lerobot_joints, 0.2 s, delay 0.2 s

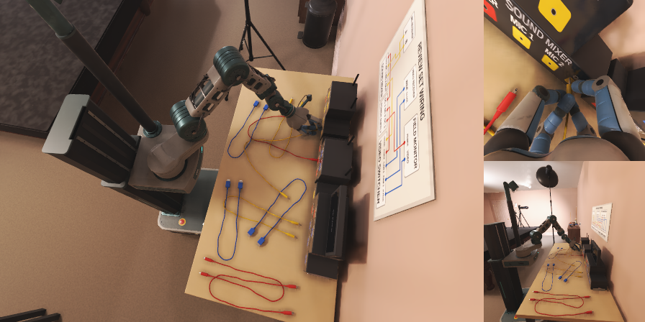R joints -49 17 44 112 29 -13 128, 677 254 31, 72 -11 -68, -16 -99 0, 0, tips 0 -6 156, 31 0 157, 0 13 160, 12 0 139. Torso joints 574. Base. Camera 506 -336 1064, -13 36 -92, 99 11 -10
{"j1.pos": -48.8, "j2.pos": 16.6, "j3.pos": 44.3, "j4.pos": 111.6, "j5.pos": 29.4, "j6.pos": -12.8, "j7.pos": 128.2, "grip.pos": 0, "thumb_x.pos": 0.0, "thumb_y.pos": -5.9, "thumb_z.pos": 155.5, "index_x.pos": 31.0, "index_y.pos": 0.0, "index_z.pos": 157.3, "middle_x.pos": 0.0, "middle_y.pos": 13.4, "middle_z.pos": 159.9, "ring_x.pos": 11.5, "ring_y.pos": 0.0, "ring_z.pos": 138.5, "t1.pos": 574.2, "forward.pos": 0.0, "left.pos": 0.0, "turn_left.pos": 0.0}

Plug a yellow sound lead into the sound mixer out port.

{"j1.pos": -47.7, "j2.pos": 16.4, "j3.pos": 45.2, "j4.pos": 109.8, "j5.pos": 28.7, "j6.pos": -12.8, "j7.pos": 127.0, "grip.pos": 0, "thumb_x.pos": 0.0, "thumb_y.pos": -6.7, "thumb_z.pos": 155.6, "index_x.pos": 30.8, "index_y.pos": 0.0, "index_z.pos": 157.3, "middle_x.pos": 0.0, "middle_y.pos": 3.6, "middle_z.pos": 155.4, "ring_x.pos": -0.5, "ring_y.pos": 0.0, "ring_z.pos": 148.1, "t1.pos": 574.2, "forward.pos": 0.1, "left.pos": 0.0, "turn_left.pos": 0.0}
